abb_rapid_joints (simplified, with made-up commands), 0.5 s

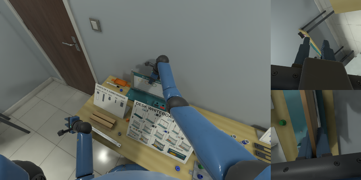R joints -4 49 50 12 -92 121, 719 -122 199, 11 22 -97, 90 -44 0, 10. L joints 14 -15 109 -52 -57 -68, 421 453 130, 40 78 -48, -75 -2 -66, 28. Torso joints 698. Base. Head 0 52. Camera 107 0 868, 62 0 -78, 0 -100 0
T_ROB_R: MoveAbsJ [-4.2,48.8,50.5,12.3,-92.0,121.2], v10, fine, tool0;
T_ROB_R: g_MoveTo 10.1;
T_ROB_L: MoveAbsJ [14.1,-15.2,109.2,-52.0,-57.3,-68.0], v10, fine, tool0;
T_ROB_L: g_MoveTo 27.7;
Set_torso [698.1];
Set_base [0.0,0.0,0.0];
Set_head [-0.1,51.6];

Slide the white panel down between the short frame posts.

T_ROB_R: MoveAbsJ [-4.3,48.8,50.2,12.3,-91.8,121.1], v10, fine, tool0;
T_ROB_R: g_MoveTo 0.0;
T_ROB_L: MoveAbsJ [14.1,-15.3,109.3,-52.0,-57.2,-68.0], v10, fine, tool0;
Set_head [0.0,51.7];
